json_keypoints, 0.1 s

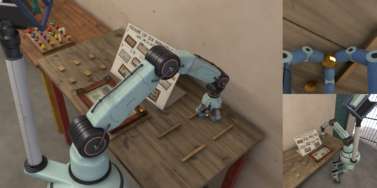R 426 -408 2, 0 1 -100, 60 80 1, 21, tips 0 -20 132, 16 9 132, -15 9 132. Base. Camera -608 -363 1075, 70 20 -69, 29 -96 1
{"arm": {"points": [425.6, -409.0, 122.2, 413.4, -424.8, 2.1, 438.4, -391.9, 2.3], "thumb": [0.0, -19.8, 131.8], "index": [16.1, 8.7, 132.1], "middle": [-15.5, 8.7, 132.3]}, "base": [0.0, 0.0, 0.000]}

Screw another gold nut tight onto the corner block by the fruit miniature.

{"arm": {"points": [423.9, -407.0, 151.1, 416.5, -416.9, 31.1, 432.1, -395.8, 31.2], "thumb": [0.0, -17.6, 130.5], "index": [12.2, 7.2, 129.7], "middle": [-11.4, 6.8, 129.7]}, "base": [-0.2, 0.1, 0.000]}
